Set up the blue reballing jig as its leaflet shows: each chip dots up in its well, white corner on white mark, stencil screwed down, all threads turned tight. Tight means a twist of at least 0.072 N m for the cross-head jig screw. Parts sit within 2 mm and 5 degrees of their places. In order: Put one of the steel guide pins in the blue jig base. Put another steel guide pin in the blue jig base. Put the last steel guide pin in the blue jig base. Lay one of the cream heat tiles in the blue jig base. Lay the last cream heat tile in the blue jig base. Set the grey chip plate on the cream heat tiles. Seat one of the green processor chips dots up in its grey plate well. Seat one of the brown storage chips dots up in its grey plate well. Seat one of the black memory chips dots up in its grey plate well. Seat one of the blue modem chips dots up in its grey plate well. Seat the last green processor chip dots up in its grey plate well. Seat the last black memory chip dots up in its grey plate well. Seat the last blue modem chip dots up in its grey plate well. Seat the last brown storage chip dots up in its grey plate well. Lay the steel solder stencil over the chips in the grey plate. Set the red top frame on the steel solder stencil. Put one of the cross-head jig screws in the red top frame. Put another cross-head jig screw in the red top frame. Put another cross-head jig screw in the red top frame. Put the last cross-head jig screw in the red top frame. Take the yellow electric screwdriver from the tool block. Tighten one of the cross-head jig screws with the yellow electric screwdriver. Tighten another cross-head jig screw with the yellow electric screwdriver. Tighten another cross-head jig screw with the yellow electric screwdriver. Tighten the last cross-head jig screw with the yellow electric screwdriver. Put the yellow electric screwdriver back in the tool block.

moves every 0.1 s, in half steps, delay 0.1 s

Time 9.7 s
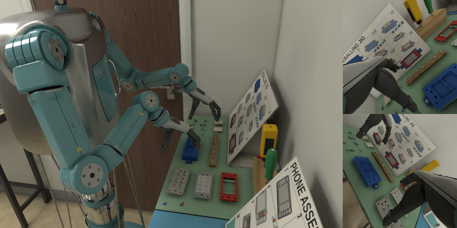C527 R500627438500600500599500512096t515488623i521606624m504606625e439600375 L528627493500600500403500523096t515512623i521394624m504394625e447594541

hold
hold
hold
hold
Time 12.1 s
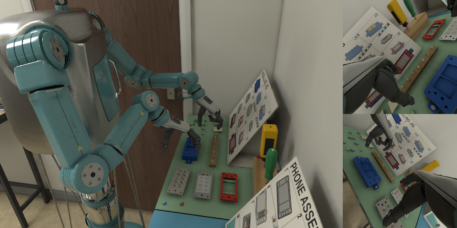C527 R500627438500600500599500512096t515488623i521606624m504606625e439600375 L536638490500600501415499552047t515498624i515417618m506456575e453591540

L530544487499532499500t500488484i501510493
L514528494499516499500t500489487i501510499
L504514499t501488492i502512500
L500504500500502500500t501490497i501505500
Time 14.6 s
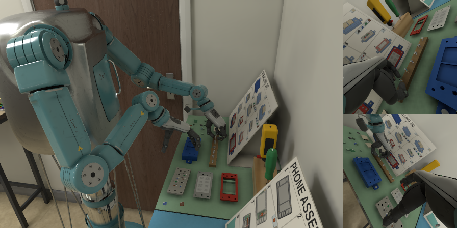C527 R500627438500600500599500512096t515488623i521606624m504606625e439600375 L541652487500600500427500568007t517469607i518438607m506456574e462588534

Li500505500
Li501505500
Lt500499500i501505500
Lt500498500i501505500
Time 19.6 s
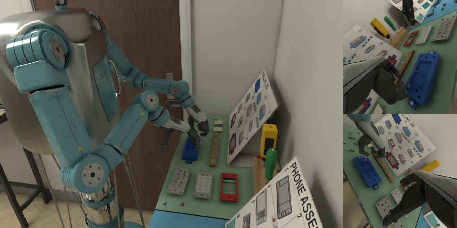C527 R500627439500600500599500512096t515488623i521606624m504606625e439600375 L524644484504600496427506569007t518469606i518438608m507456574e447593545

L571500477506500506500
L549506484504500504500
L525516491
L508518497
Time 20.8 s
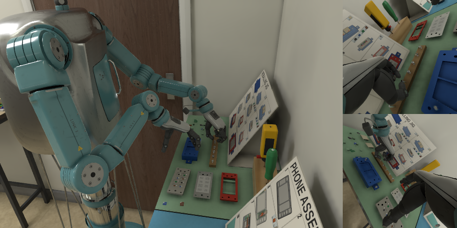C527 R500627438500600500599500512096t515488623i521606624m504606625e439600375 L539650479500600500427500568007t518469606i518438608m507456574e461589531

L500504500
hold
hold
Lt500495500i501506500
hold
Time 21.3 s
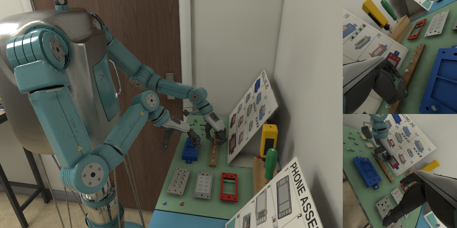C527 R500627438500600500599500512096t515488623i521606624m504606625e439600375 L539652479500600500427500568007t518469606i518438608m507456574e461589530

Li501506500
Lt500498500i500506500
Li500505499
Lt500503500i500501499
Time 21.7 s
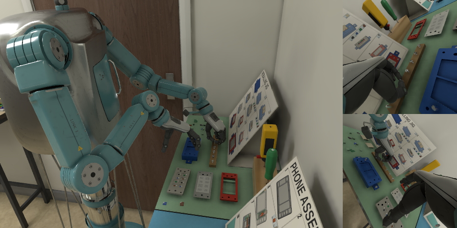C527 R500627438500600500599500512096t515488623i521606624m504606625e439600375 L539652479500600500427500568000t518464607i519446609m507456574e461589530

Lt500500498i500502498
Lt501497497i501503497m500500497
Lt501495497i501504497
Li501504498m500500497
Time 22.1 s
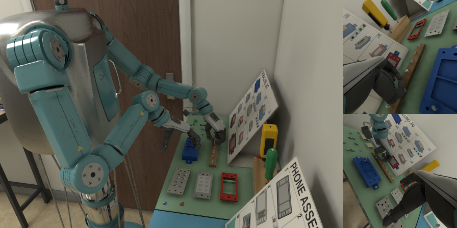C527 R500627438500600500599500512096t515488623i521606624m504606625e439600375 L539652479500600500427500568000t518465605i519447607m507456572e461589530

L500492500t500495498i501505498m500500497
L500476500t500496499m500500497
L496458499t500495499i501506498m500500497
L489446494m500500497
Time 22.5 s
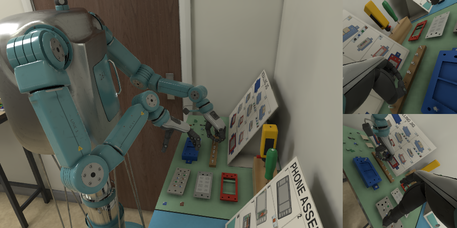C527 R500627438500600500599500512096t515488623i521606624m504606625e439600375 L539648479500600500427500568000t518464605i520447608m507456568e461589531

L467452479499500499500m500500497
L440470461496500496500t501495498i500506497m500500497
L416488445494502494500
L408496440494502494500m500499498
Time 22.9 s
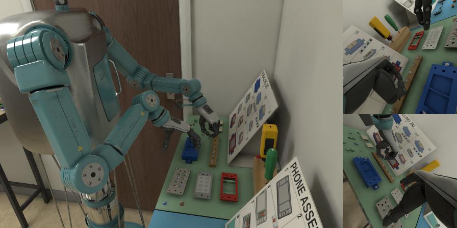C527 R500627438500600500599500512096t515488623i521606624m504606625e439600375 L530640473503600498427503568000t517464606i519448608m507456565e456591535

L412502444496500496500
L423508450496500496500
L446520464
L474532483
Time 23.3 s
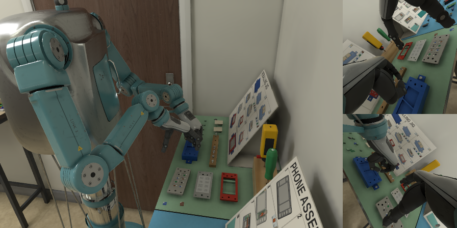C527 R500627438500600500599500512096t515488623i521606624m504606625e439600375 L513641462506600495427508568000t517464606i519448609m507455563e444598534

L493530496499500501500
L499516499
L500504500
hold
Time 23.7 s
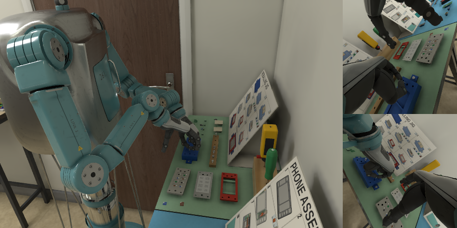C527 R500627438500600500599500512096t515488623i521606624m504606625e439600375 L511646461506600494427508568000t517464606i519448609m507455563e441599533

hold
L501504501
L503508500
L501512499
L500514500
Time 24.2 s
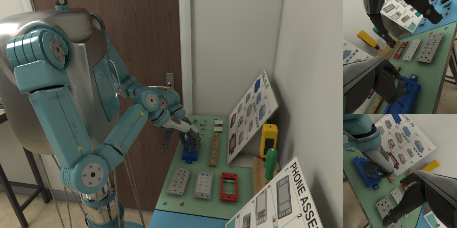C527 R500627438500600500599500512096t515488623i521606624m504606625e439600375 L511647461506600494427508568000t517464606i519448609m507455563e441599532

L499516501
L500516500
L500510500
hold
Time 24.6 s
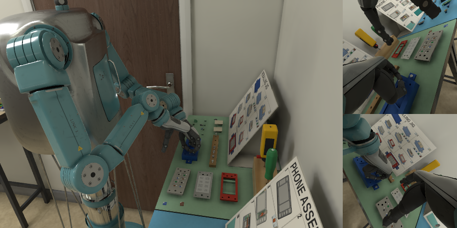C527 R500627438500600500599500512096t515488623i521606624m504606625e439600375 L511650461506600494427508568000t518464606i519448609m507455563e440599532

hold
Lt501496498i501504497
Lt500499499i500502499
Lt500501500i500499500
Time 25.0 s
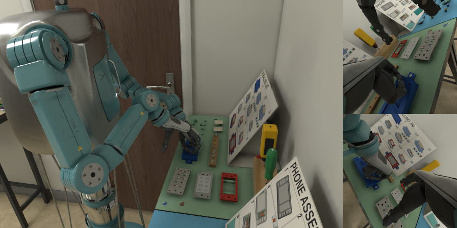C527 R500627438500600500599500512096t515488623i521606624m504606625e439600375 L511650461506600494427508568000t518464606i519448609m507455563e440599532

Lt500501500
Lt500502500i500498500
Lt500503500i500498500
Lt500506500i499493499m500500502
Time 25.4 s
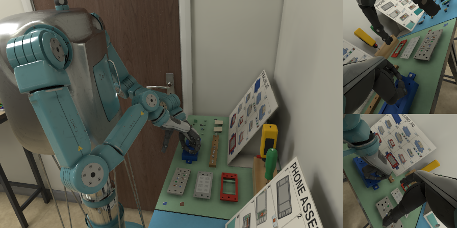C527 R500627438500600500599500512096t515488623i521606624m504606625e439600375 L511650461506600494427508568000t518465606i519446609m507455563e440599532

Lt500505501i499491499m500501506
Lt500501500i499494499
Lt500498500m499500506
L500498500m499500505
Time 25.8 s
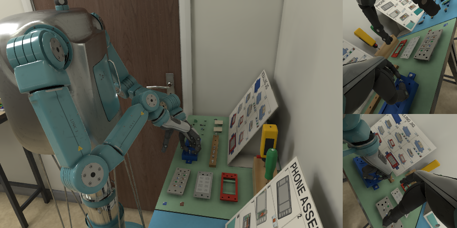C527 R500627438500600500599500512096t515488623i521606624m504606625e439600375 L511650461506600494427508568009t517471606i518438608m507456568e440599532

L500484500m500500502
L503470503m500500502
L516468515m500500502
L530476532501500501500
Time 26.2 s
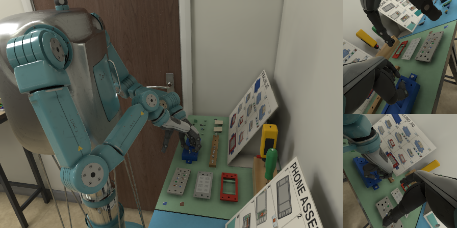C527 R500627438500600500599500512096t515488623i521606624m504606625e439600375 L511647461506600494427508568007t518469606i518437608m506456572e441599533

L548488551503500503500
L563496565503500503500m500500501
L568500573504500504500
L568500576504500504500
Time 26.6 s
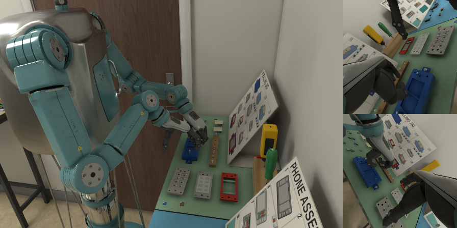C527 R500627438500600500599500512096t515488623i521606624m504606625e439600375 L520644471505600496427506568007t518468606i518437608m506457574e447595537

L570500575503500503500
L570500575503500503500
L564500566503500503500
L553502555503500503500
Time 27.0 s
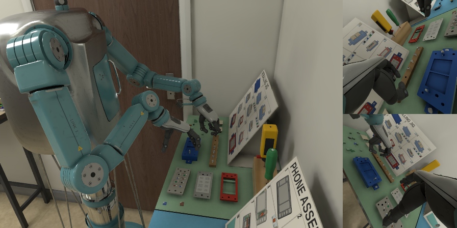C527 R500627438500600500599500512096t515488623i521606624m504606625e439600375 L535644487502600498427502569007t518468606i518437608m506457574e457588541

L530512532
L511520514
L503514503
hold
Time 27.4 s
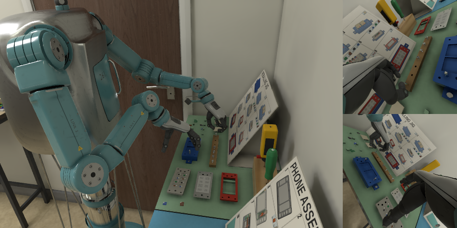C527 R500627438500600500599500512096t515488623i521606624m504606625e439600375 L543646495500600500427500569007t518468606i518437608m506457574e462585540

hold
hold
L499512501
L499522501
